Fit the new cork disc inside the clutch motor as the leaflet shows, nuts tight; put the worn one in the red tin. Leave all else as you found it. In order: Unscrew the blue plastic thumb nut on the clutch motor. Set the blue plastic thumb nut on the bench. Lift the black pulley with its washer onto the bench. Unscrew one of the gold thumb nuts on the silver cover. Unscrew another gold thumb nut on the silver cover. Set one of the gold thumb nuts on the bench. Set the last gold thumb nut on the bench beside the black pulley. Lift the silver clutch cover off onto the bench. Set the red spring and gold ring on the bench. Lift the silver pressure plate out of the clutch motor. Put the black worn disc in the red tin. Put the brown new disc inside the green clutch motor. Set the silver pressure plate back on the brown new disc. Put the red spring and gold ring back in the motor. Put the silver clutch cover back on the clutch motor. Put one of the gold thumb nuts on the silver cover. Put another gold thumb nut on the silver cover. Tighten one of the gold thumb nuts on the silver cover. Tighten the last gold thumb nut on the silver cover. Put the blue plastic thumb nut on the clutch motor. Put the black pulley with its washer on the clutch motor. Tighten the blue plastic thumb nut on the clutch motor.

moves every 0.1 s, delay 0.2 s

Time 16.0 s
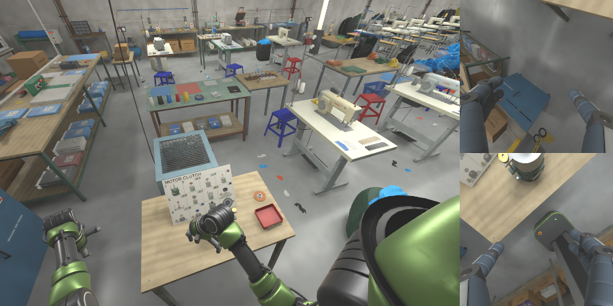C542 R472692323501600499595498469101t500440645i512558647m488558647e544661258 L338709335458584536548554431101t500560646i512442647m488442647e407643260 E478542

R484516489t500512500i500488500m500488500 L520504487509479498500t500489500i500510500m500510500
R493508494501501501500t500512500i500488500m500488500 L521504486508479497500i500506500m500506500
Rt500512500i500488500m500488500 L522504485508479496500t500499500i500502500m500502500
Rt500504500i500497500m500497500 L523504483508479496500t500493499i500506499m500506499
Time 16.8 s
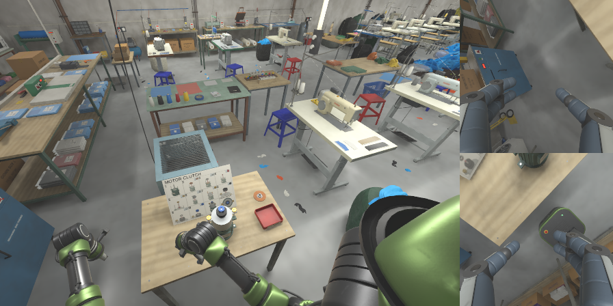C542 R460703318500600500593500463050t500466645i512534646m488534646e544661258 L350713326447580528576559473057t500536645i512463646m488463646e419653246 E478542

Ri500501501m500501501 L529501479506479492500
L530500479506479492500
L532500478506480492500
L533499478505480491500
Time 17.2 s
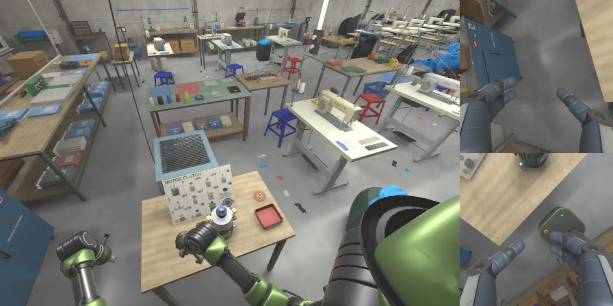C542 R460703318500600500593500463042t500471645i512529646m488529646e544661258 L359714319447583521584554497065t500542646i512460647m488460647e425657239 E478542

L534499478505480490500
L535497478504480489500
L536497477504480489500
L537496477503480489500
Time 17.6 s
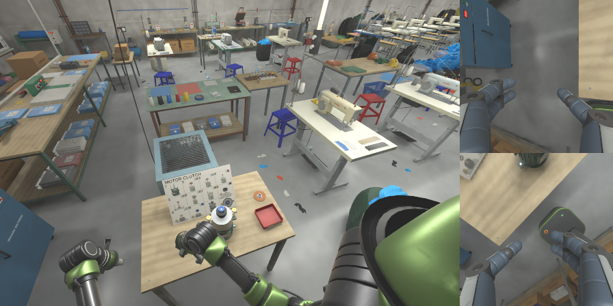C542 R460703318500600500593500463045t500468645i512530647m488530647e544661259 L370714312452587514587545520066t500542645i512459647m488459647e432660231 E478542

L538495476503481488500
L540493477503481487500
L541491477503482487500
L542490477502482486500
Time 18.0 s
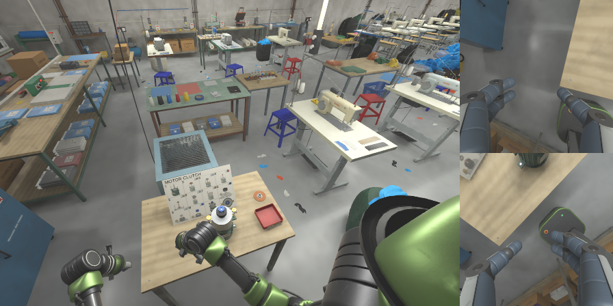C542 R460703318500600500593500463045t500468645i512530647m488530647e544661259 L382713305461592507585533542066t500542645i512459647m488459647e438661222 E478542

L542489477502482486500
L543488477501482485500
L543486477501483484500
L543484478501484484500
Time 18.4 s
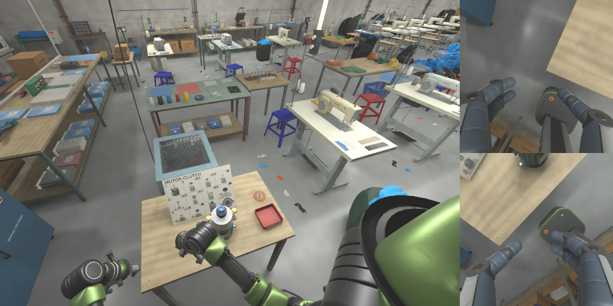C542 R460703318500600500593500463045t500468645i512530647m488530647e543661259 L395710297475597503578518560066t500542645i512459647m488459647e444661214 E478542

L541484479500485485500
L536485482500487487500
L524490488500492491500
L513494494500496495500
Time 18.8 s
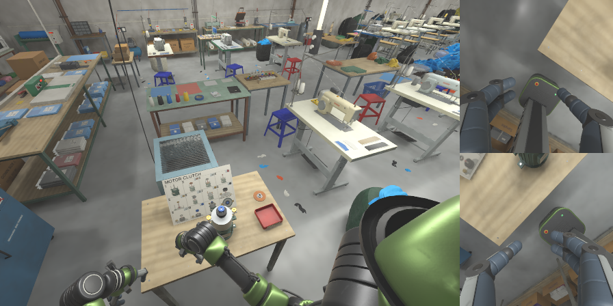C542 R460703318500600500593500463045t500468645i512530647m488530647e543661259 L410705290492600501567505574066t500542645i512459647m488459647e450660205 E478542

hold
L501499499
hold
hold
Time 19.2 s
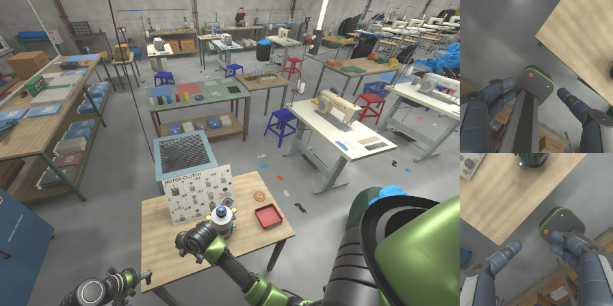C542 R460703318500600500593500463045t500468645i512530647m488530647e543661259 L416703287500600500562500579066t500542645i512459647m488459647e452659201 E478542

hold
hold
L501499498
hold
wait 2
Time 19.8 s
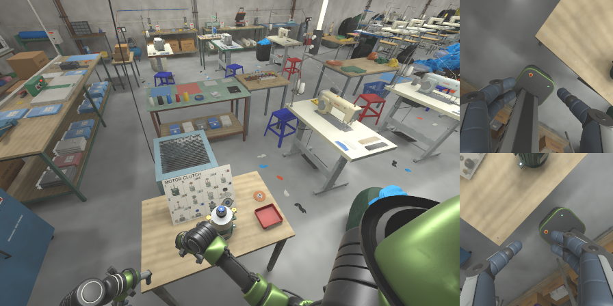C542 R460703318500600500593500463045t500468645i512530647m488530647e543661259 L416703287500600500562500579066t500542645i512459647m488459647e452659201 E478542

B502498500
B509492498
B519483496
B529475494
B537467493
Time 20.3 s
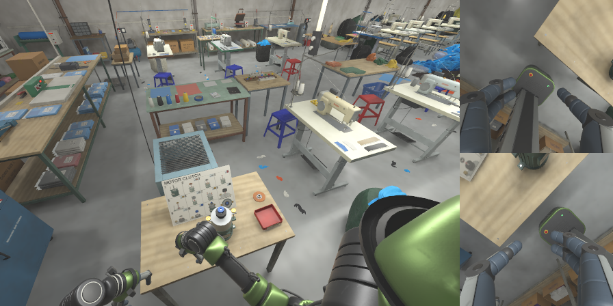C542 R460702319501600501593500463045t500468645i512530647m488530647e544661260 L416703288500600501562499579066t500542645i512459647m488459647e453660202 E478542

B544461491
B548457490
B549457490
B548457491
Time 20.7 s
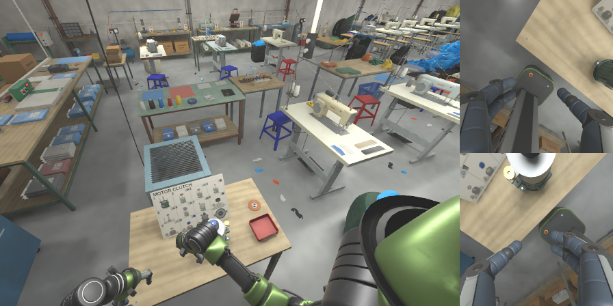C542 R461703318500600500593500463045t500468645i512530647m488530647e543661256 L416702287500600500562500579066t500542645i512459647m488459647e451659198 E478542

B545460491
B540464492
B533471493
B525478495
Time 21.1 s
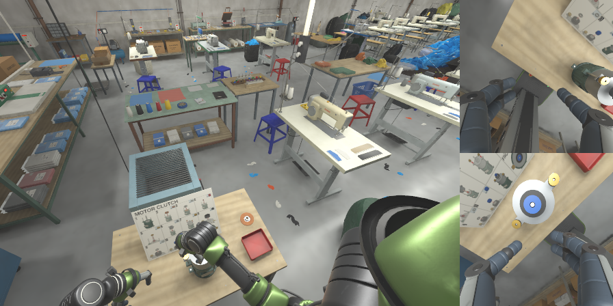C542 R460703317500600500593500463045t500468645i512530647m488530647e542661255 L416703286500600500562500579066t500542645i512459647m488459647e451659197 E478542

B515487496
hold
hold
hold
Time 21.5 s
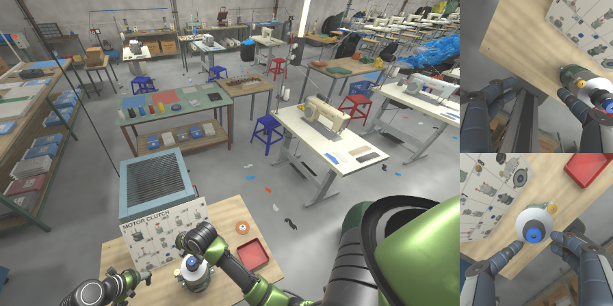C543 R460703316500600500593500463045t500468645i512530647m488530647e542661256 L416702285500600500562500579066t500542645i512459647m488459647e451659198 E478542

hold
hold
hold
L502500502
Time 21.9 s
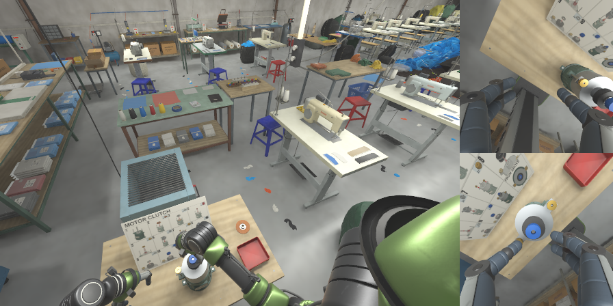C542 R460702319500600500593500463045t500468645i512530647m488530647e544661260 L416702287500600500562500579066t500542645i512459647m488459647e453659203 E478542

hold
hold
hold
hold
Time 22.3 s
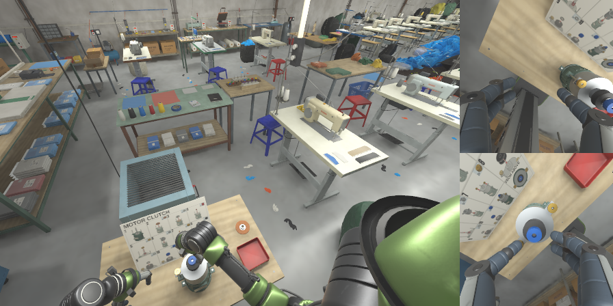C542 R460703318500600500593500463045t500468645i512530647m488530647e543661258 L416703286500600500562500579066t500542645i512459647m488459647e452659200 E478542

hold
hold
E504504
E524522
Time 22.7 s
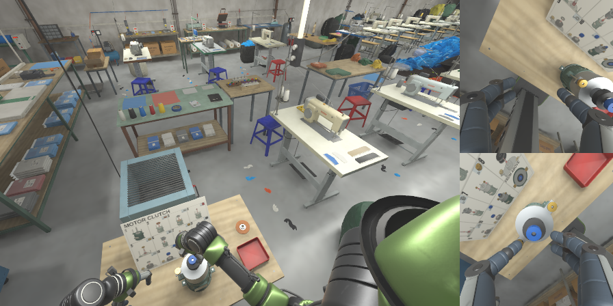C542 R460703318500600500593500463045t500468645i512530647m488530647e543661259 L416703287500600500562500579066t500542645i512459647m488459647e452659201 E478542

E552549
E577572
E583578
E566561
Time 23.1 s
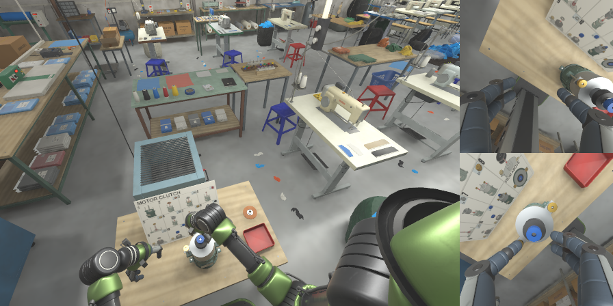C548 R471700323500600500588500453045t500468645i512530647m488530647e547659255 L424700297500600500570500571066t500542645i512459647m488459647e449657208 E484548

hold
hold
hold
hold
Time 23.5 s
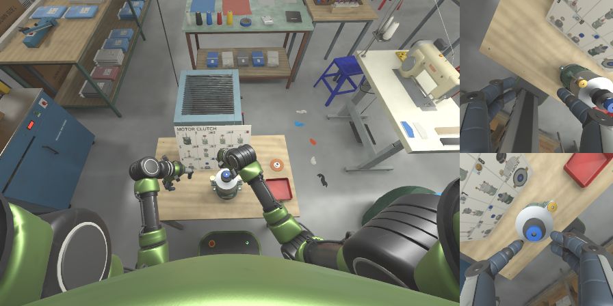C563 R497695330500600500573500431045t500468645i512530647m488530647e552654245 L444695318500600500586500550066t500542645i512459647m488459647e446652225 E499562

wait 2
R500501499i500499500m500499500
R497509500500504500500t500502500i500498500m500498500
R495517501500507500500t500509498i500493498m500493498
R494523501500507500500t500502500i500498500m500498500
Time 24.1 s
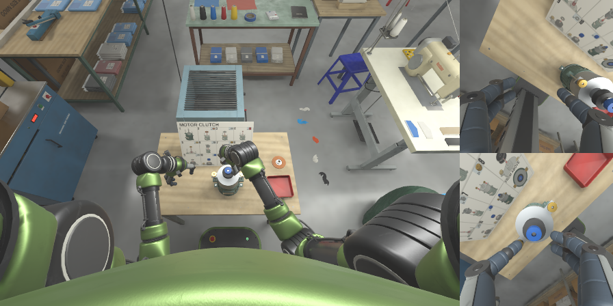C563 R498695331500600500572500431045t500468645i512530647m488530647e552654244 L445695318500600500587500549066t500542645i512459647m488459647e446652226 E500563

R496524500501505501500t500509498i500492498m500492498
R498524500t500498501i500501501m500501501
R500522499t500501501i500498501m500498501
R501516499t500502501i500497501m500497501
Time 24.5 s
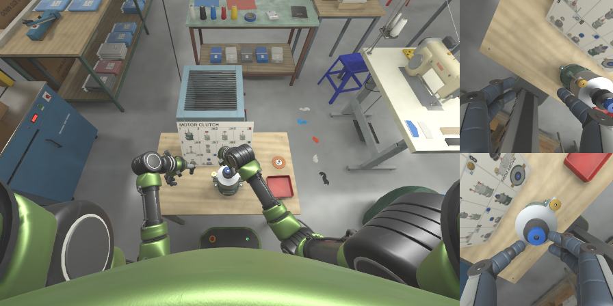C563 R496702331500600500567500426035t500474644i512526646m488526646e552654245 L445695318500600500587500549066t500542645i512459647m488459647e446652226 E500563

R501509499500500500500
Rt500504500i500495500m500495500
R500500499500497500500t500499500i500495500m500495500
R500500499500479500500t500500501i500499500m500499500
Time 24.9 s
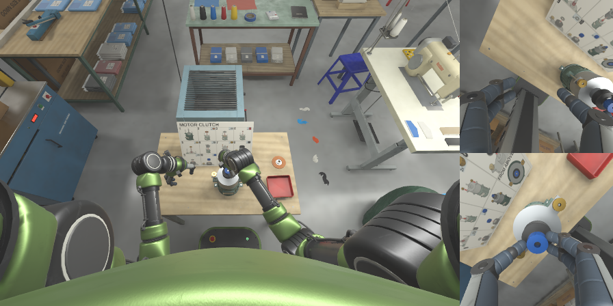C563 R496708331500600500566500425029t500476645i512522647m488522647e552654244 L445695318500600500587500549066t500542645i512459647m488459647e446652226 E500563

R500500498500459500500t500508498i500494498m500494498
R500500499500441500500t500517494i500489496m500489496
R500499499500432500500t500522491i500484494m500486495
R500499499500428501500
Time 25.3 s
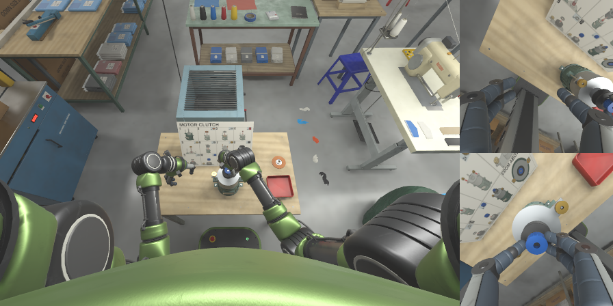C563 R496708331500600500579500439027t500476646i512520647m488520647e552654245 L445695318500600500587500549066t500542645i512459647m488459647e446652226 E500563

R500498499500427501500t500521492i500483494m500488496
R500498499500426501500t500520492
R500498499500428501500t500517494i500485495m500489497
R500498499499446501500t500507498i500494498m500495499
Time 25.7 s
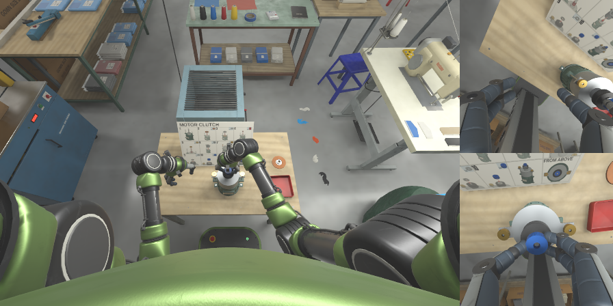C563 R496708331501600500599499512023t500479644i512520646m488518646e548653254 L445695318500600500587500549066t500542645i512459647m488459647e446652226 E500563

R500498499499471500500t500499500i500501500m500501500
R500498500499507500500t500498500i500502500m500502500
R499498500500538500500t500497500i500502500m500503500
R500498500500559500500t500496500i500503500m500503500
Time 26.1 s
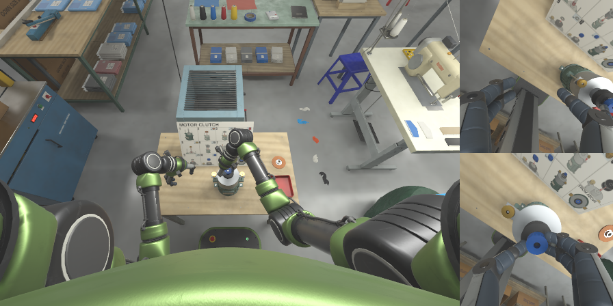C563 R496708330500600500571500570025t500478645i512521647m488519646e544651264 L445695318500600500587500549066t500542645i512459647m488459647e446652225 E500563

R500498499500569500500t500495500i500504500m500506500
R501498499500571500500m500506500
R500499499500572501500t500499500m500504500
R500499500501570501500
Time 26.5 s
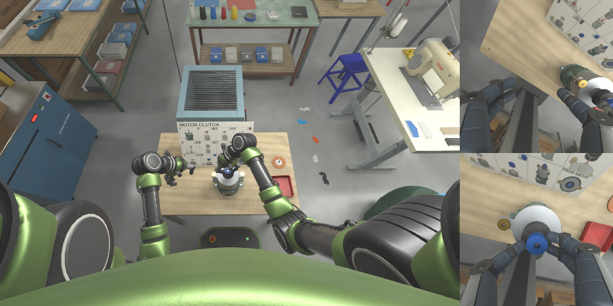C563 R496708331501600500597499525033t500474645i512525647m488523646e547653256 L445695318500600500587500549066t500542645i512459647m488459647e446652225 E500563

R500500500501568501500t500500501i500499500
R499499500502553501500t500504500i500495500m500495500
R499500499502532501500t500504500
R499500499t500505500i500495500
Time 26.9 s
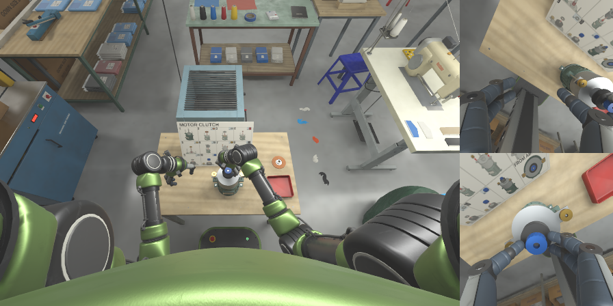C563 R496708331501600499585499447037t500472645i512526647m488527646e551654246 L445695318500600500587500549066t500542645i512459647m488459647e446652226 E500563

R500501499500503500500t500505500i500498500m500495500
R500500499500487500500t500504500i500500499
R500500498500465500500t500505500i500500499m500501500
R500500498500446500500t500507498i500493498m500495498
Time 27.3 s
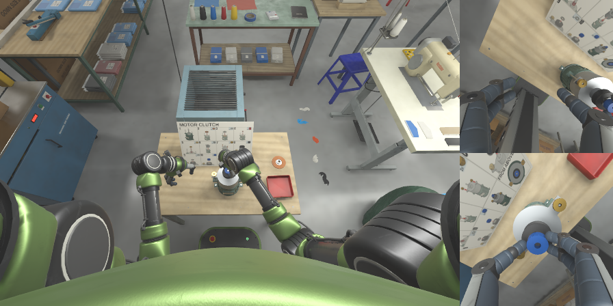C563 R496708331500600500567500425028t500477645i512522647m488522647e552654244 L445695318500600500587500549066t500542645i512459647m488459647e446652226 E500563

R500500498500434500500t500513495i500488497m500490497
R500500498500429500500t500517493i500486496m500487496
R500499498500427501500t500518492i500486495m500486495
R501499498500426501500t500520491i500485495m500485495
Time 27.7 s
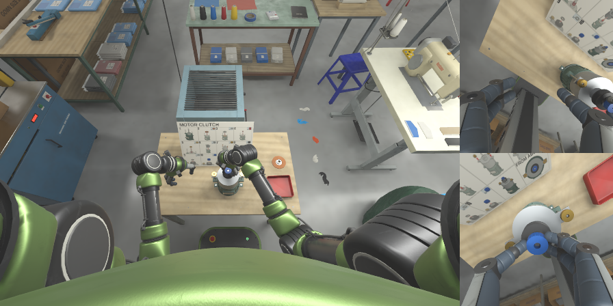C563 R496708331501600500594499465024t500479645i512521646m488521646e551653248 L445695318500600500587500549066t500542645i512459647m488459647e446652226 E500563

R501499498499426501500
R501499499499439500500t500519492
R501499499499462500500
R501499499499483500500
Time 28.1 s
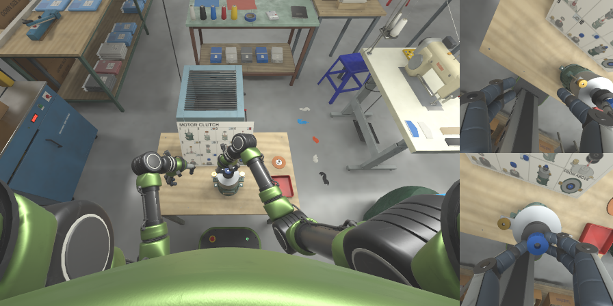C563 R496708331500600501589499547023t500480644i512520646m488520646e546652259 L445695318500600500587500549066t500542645i512459647m488459647e446652226 E500563

hold
Rt500516494i500487496m500487496
Rt500513495i500489497m500490497
Rt500510497i500492498m500493498
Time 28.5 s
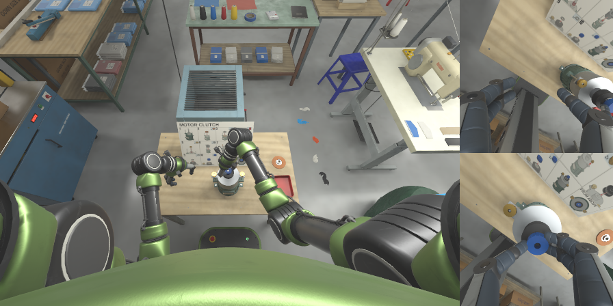C563 R496708330500600500568500573023t500480644i512520646m488520646e543651264 L445695318500600500587500549066t500542645i512459647m488459647e446652225 E500563

Rt500503499i500497499m500497499
R500499499500505500500t500499500i500501500m500501500
R500499499500524500500t500498500i500502500m500502500
R500498499500546500500t500498500i500503500m500503500
R501498499500563500500t500497500i500504500m500504500
R501498499500570501500i500503500m500503500
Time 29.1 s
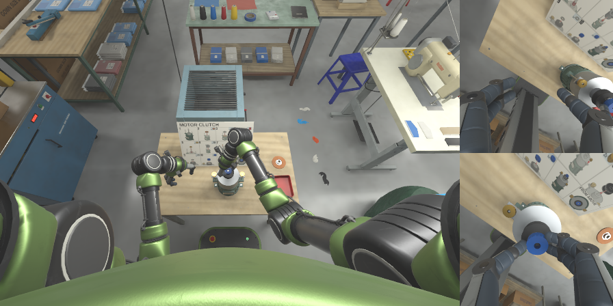C563 R496708331500600500573500568027t500477645i512522646m488522646e544651263 L445695318500600500587500549066t500542645i512459647m488459647e446652225 E500563

R500498499501571501500
R500499500501571501500t500498500i500501500m500501500
R500499500501570501500i500501500m500501500
R500500500501567501500t500502500i500498500m500498500
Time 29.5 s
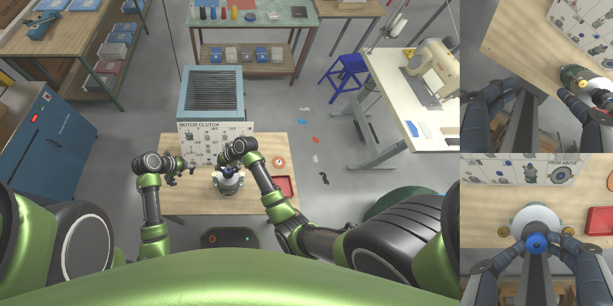C563 R496708331501600499600499500033t500475645i512525646m488525646e549653253 L445695318500600500587500549066t500542645i512459647m488459647e446652226 E500563

R499500500501549501500t500504500i500496500m500496500
hold
R499500499501510501500t500504500i500496500m500496500
R500500498501501500500t500504500i500501500m500496500
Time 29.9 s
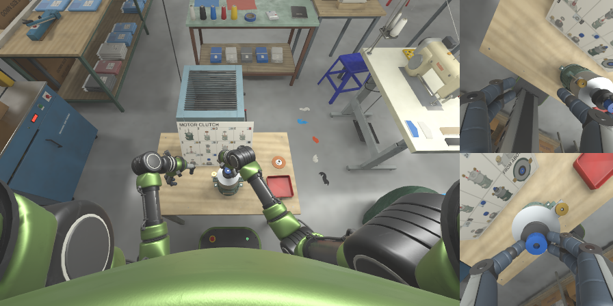C563 R496708331501600499573499432032t500475645i512524646m488524646e552654245 L445695318500600500587500549066t500542645i512459647m488459647e446652226 E500563

R500500498500483500500t500504500m500501500
R500500498500461500500t500505498i500495499m500496499
R500500498500443500500t500512495i500489497m500490497
R500500498500433500500t500516493i500487496m500487496
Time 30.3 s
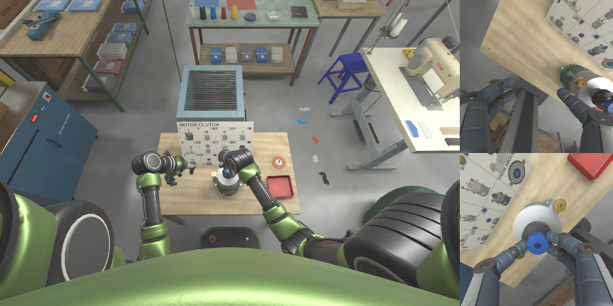C563 R496708331500600500570500428027t500478645i512523646m488522647e552654244 L445695318500600500587500549066t500542645i512459647m488459647e446652226 E500563

R500500498500428501500t500517493i500487496m500487496
R500499498500427501500t500519492i500486495m500486495
R501499498499426501500
R501499498499427501500t500517493i500488496m500487495
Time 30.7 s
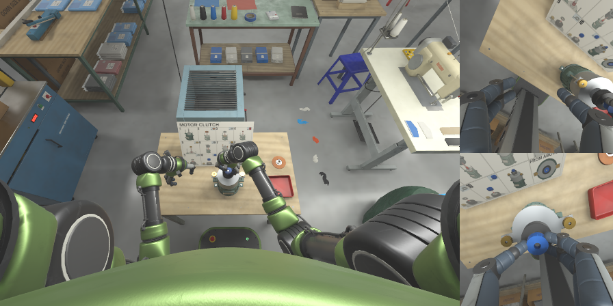C563 R496708331501600500599499489023t500480644i512520646m488520646e550653251 L445695318500600500587500549066t500542645i512459647m488459647e446652226 E500563

R501499499499444501500t500508498i500494499m500494499
Rt500499500i500501500m500501500
R501499499500504500500t500498500i500502500m500502500
R500499499500536500500t500497500i500503500m500503500
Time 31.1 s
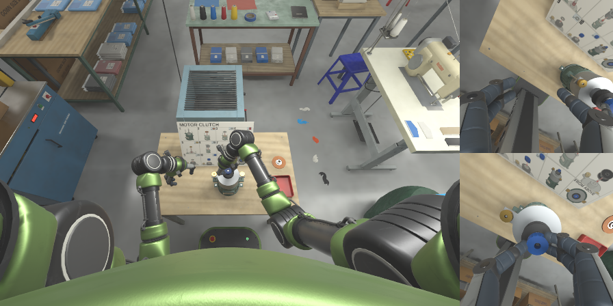C563 R496708331500600501577500564024t500480644i512520646m488520646e544651263 L445695318500600500587500549066t500542645i512459647m488459647e446652225 E500563

R500498499500558500500t500497500i500504500m500504500
R500498499500568500500i500503500m500503500
R501498500500571501500
R500499500500572501500t500499500m500501500
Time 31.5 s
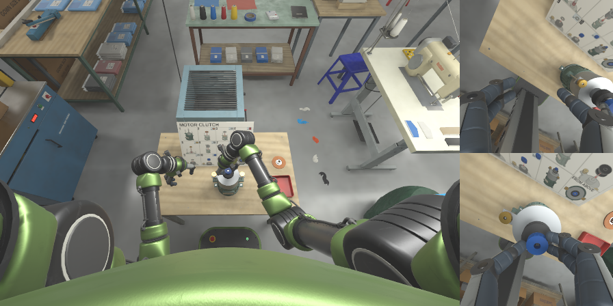C563 R496708331500600500589499545031t500476645i512524646m488523646e546652259 L445695318500600500587500549066t500542645i512459647m488459647e446652225 E500563

R500499500501571501500t500498500i500501500m500501500
R499499499501568501500m500502500
R499499499502555501500t500503501i500496501m500496501
R499500500501534501500i500496501
